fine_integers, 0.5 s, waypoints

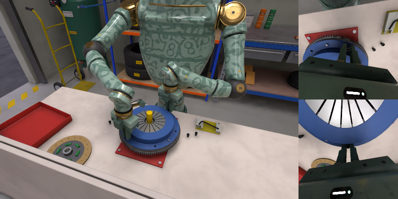R 512 -83 93, 1 -1 -100, 33 94 0, 12. L 286 47 93, 0 2 -100, 36 93 1, 12. Base. Camera 925 170 642, -75 -27 -60, -33 94 -1
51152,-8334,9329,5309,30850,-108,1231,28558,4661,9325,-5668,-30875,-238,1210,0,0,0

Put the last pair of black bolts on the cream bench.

52107,-17098,6959,9546,29833,-136,0,26734,11994,6604,-10044,-29707,-153,0,13,5,0
